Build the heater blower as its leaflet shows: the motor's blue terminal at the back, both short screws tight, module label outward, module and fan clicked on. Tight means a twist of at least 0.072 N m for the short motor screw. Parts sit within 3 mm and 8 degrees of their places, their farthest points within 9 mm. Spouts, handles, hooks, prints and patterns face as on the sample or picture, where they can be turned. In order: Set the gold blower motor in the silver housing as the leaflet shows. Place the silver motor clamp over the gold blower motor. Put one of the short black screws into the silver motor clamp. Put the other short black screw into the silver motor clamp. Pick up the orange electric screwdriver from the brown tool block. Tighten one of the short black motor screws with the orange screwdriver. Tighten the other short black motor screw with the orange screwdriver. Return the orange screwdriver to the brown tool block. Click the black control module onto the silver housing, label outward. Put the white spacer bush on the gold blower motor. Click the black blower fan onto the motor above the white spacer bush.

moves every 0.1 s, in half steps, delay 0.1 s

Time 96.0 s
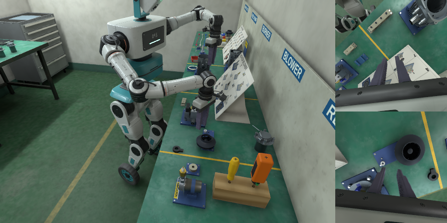C536 R546666445499600500431499427036e471604431 L574628565500600499565500576026e557563637

R531530515501494497500 L511496515502494499500
R517522510
R511512504
L500500500
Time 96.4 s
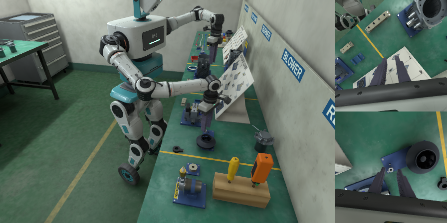C536 R552672448500600500434500425036e477606437 L576627567500600500562500578026e555564639

R500502500
hold
R500500500
R500500500500496500500
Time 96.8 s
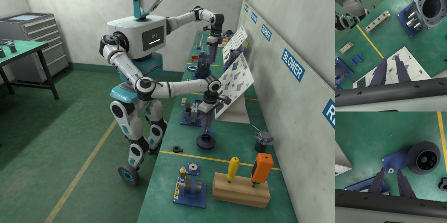C536 R552672448500600500434500425036e478606437 L576627567500600500562500578026e555564639

R500500500500492500500
R500504500500486500500
R500506500500476500500
R500510500500470500500
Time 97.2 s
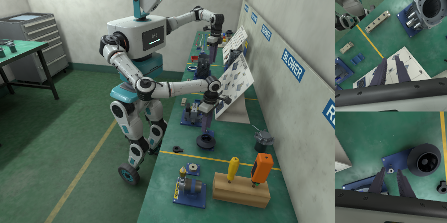C536 R552673448500600500440500420036e478606437 L576627567500600500562500578026e555564639

R500514500500472500500
R498518501500480500500
R498516501
R500510500
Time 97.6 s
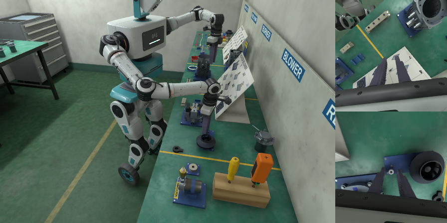C536 R552676448500600500456500410036e478606437 L576627567500600500562500578026e555564639

R500504500500500500500
hold
hold
R500500500500500500464
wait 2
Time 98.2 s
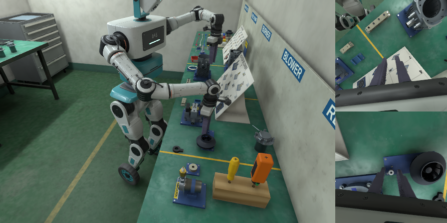C536 R552676448500600500456500410036e478607438 L576627567500600500562500578026e555564639

hold
hold
hold
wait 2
R500490500
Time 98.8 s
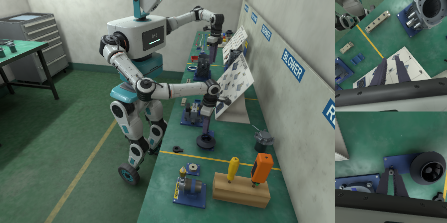C536 R552676448500600500456500410014e478607438 L576627567500600500562500578026e555564639

R498476501
R496454506
R495436518
R486424539
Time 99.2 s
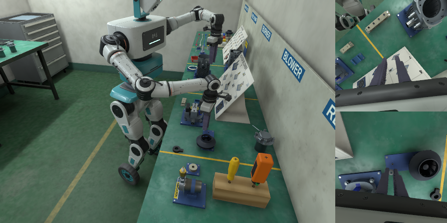C536 R551669449500600500456500410014e477605436 L576627567500600500562500578026e555564639

R478420560
R473426573
R470438576e510472498
R472458576e511462495
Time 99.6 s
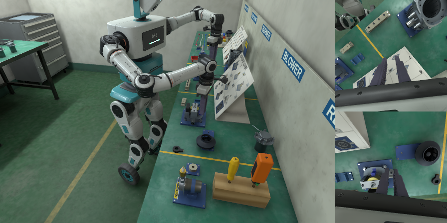C536 R547653462501600500456500410014e478600435 L576627567500600500562500578026e555564639

R473476569e513468499
R479494557e510480502
R484506544e508484503
R489510529e505492502
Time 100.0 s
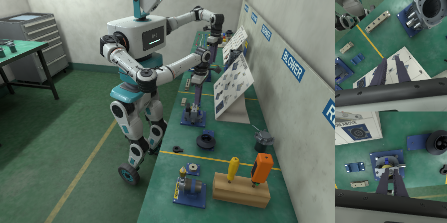C536 R542649476500600500456500410014e480594434 L576627567500600500562500578026e555564639

R493508518
hold
hold
hold
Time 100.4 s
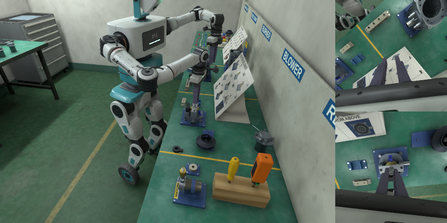C536 R540650479500600500456500410014e481593435 L576627567500600500562500578026e555564639

R500502500
R498508501
R498510501
R499512498
R500512500
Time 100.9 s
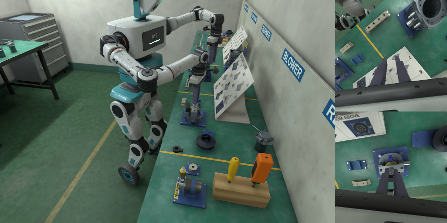C536 R540651479500600500456500410014e480594435 L576627567500600500562500578026e555564639

R500512500
R500512500
R500512500
R500512500
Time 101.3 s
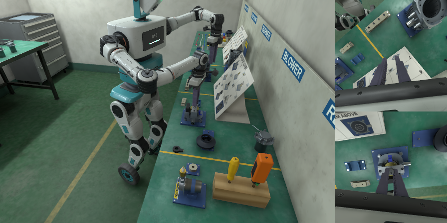C536 R540654479500600500456500410014e480595435 L576627567500600500562500578026e555564639

R500510500
R500510500
R500510500
R500510500
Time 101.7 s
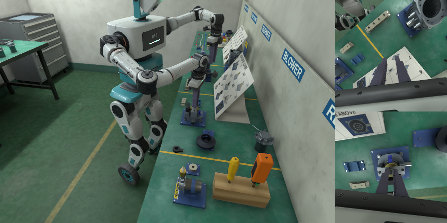C536 R540657479500600500456500410014e480596435 L576627567500600500562500578026e555564639

R500506500
hold
hold
R500500500500500500510
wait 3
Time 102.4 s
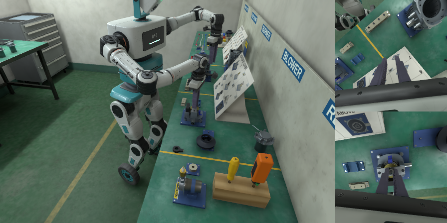C536 R540658479500600500456500410014e480597435 L576627567500600500562500578026e555564639

hold
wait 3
R500490500
R501476497500500500540
R503458481500500500540
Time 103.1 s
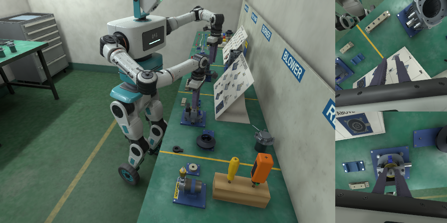C536 R540657479500600500456500410024e480597435 L576627567500600500562500578026e555564639

R507452456498500501540
R512472423500500500540
R516498397500500500531
R516520388
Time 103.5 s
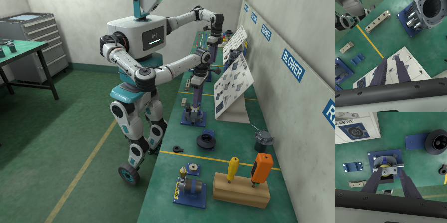C536 R541649470500600500456500410063e478592432 L576627567500600500562500578026e555564639

R517530390
R516536392
R516536397
R514534407
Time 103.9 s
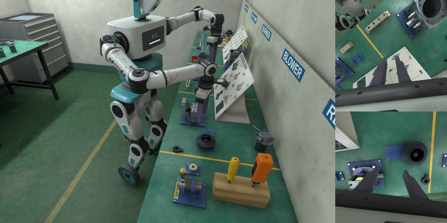C536 R545654446500600500456500410074e472592428 L576627567500600500562500578026e555564639

R513528420
R512522438
R508516453
R505510467
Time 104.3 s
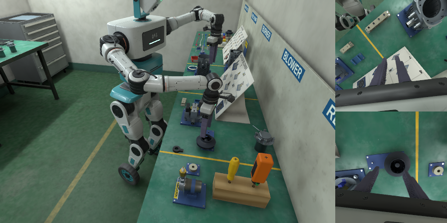C536 R548661428500600501456500410074e473593428 L576627567500600500562500578026e555564639

R504506479
hold
hold
R500500500
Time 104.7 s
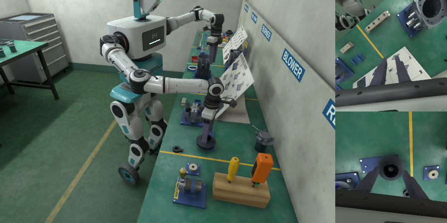C536 R548662423500600500456500410074e474593429 L576627567500600500562500578026e555564639

hold
R500502500
R500506500
R500512500
R501518502
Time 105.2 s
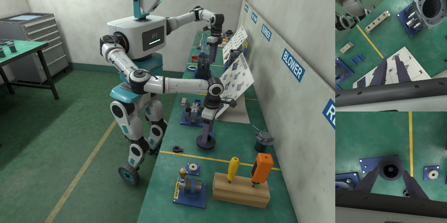C536 R548663423500600500456500410074e474593429 L576627567500600500562500578026e555564639

R499522503
R499518503
R498512501
hold
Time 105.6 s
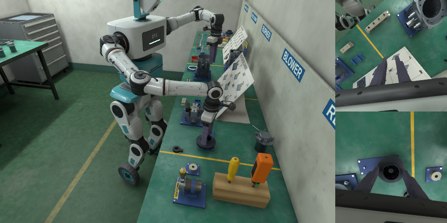C536 R548667423500600500456500410074e474595429 L576627567500600500562500578026e555564639

hold
R502500499500500500460
R502500499500500500460
R501498502500500500460
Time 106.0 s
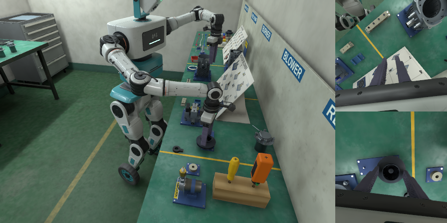C536 R548668423500600500456500410074e474595430 L576627567500600500562500578026e555564639

hold
R500500500500500500460
R499500498500500500460
R500500500500500500490
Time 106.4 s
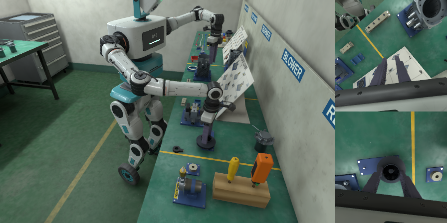C536 R548667423500600500456500410052e474595430 L576627567500600500562500578026e555564639

R500500500500500500490
R500500500500500500490
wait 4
R500488500
R499472503
R498450516
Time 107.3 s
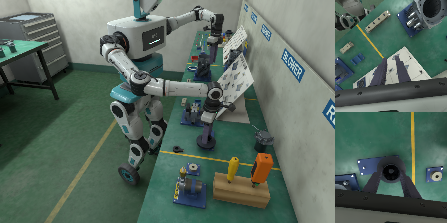C536 R548667423500600500456500410052e474595429 L576627567500600500562500578026e555564639

R495436533
R491434563
R486440593
R484444608
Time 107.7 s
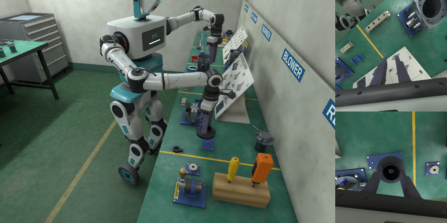C536 R547654431500600499456500410052e472590427 L576627567500600500562500578026e555564639

R483446610
R483452610
R483460610
R485474600e528484518
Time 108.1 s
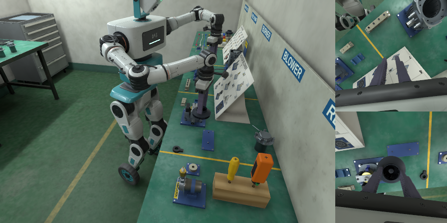C536 R544643454500600499456499410052e474587428 L576627567500600500562500578026e555564639

R487488589e525482517
R490502572e520490515
R492512556
R494512536
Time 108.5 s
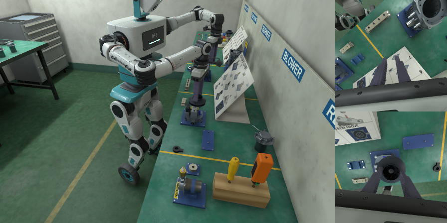C536 R541639474500600499456499410052e480584432 L576627567500600500562500578026e555564639

R496508521
hold
R501502502
hold
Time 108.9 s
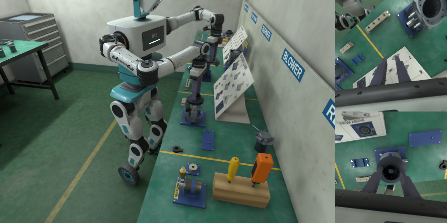C536 R540641479500600500456500410052e481585434 L576627567500600500562500578026e555564639

hold
R500500500
R500504500
R500508500
R500512500
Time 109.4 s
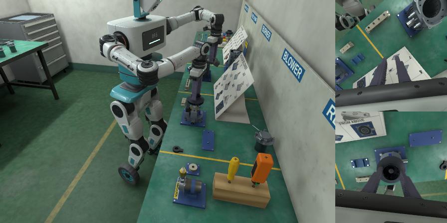C536 R540642479500600500456500410052e481586434 L576627567500600500562500578026e555564639

R500512500
R500512500
R500510500
R500508500
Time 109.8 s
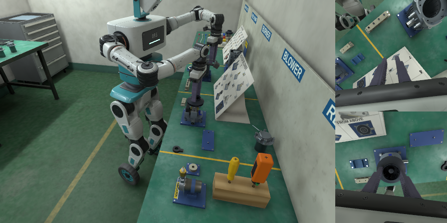C536 R540645479500600500456500410052e481587434 L576627567500600500562500578026e555564639

hold
hold
hold
R500506500
R500512500
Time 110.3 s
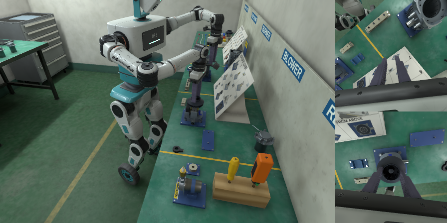C536 R540645479500600500456500410052e481587434 L576627567500600500562500578026e555564639

R500518500
R500526500
R500532500
R500534500
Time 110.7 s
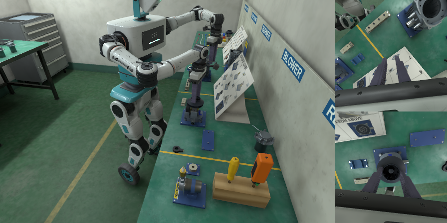C536 R540646479500600500456500410052e481588434 L576627567501600500562499578026e555563639

R500536500
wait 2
R500530500
R500524500
R500514500
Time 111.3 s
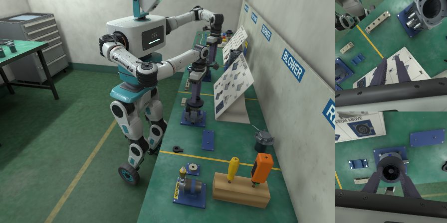C536 R540646479500600500456500410052e481588434 L576627568501600500562499578026e555564639

R500506500
R500502500
R500498500
hold
hold
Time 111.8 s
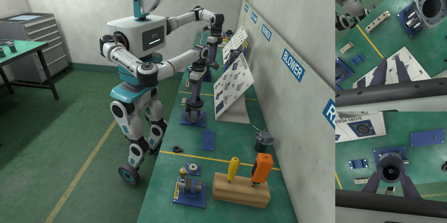C536 R540646479500600500456500410052e481588434 L576627567500600500562500578026e555564639

R500498500500500500510
hold
hold
hold
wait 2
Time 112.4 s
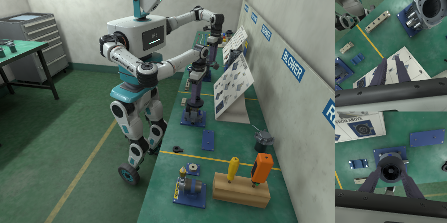C536 R540646479500600500456500410062e481588434 L576627567500600500562500578026e555563639

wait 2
R500490500
R499476498500500500528
R493458488
R482446473
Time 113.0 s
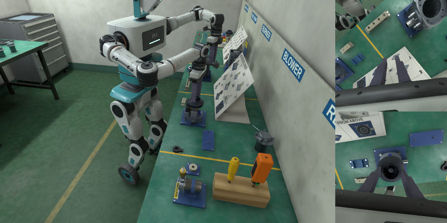C536 R540643479500600500456500410062e481586434 L576627567500600500562500578026e555563639

R468446451e457454462
R455456432e440454452
R456464430
R462470438
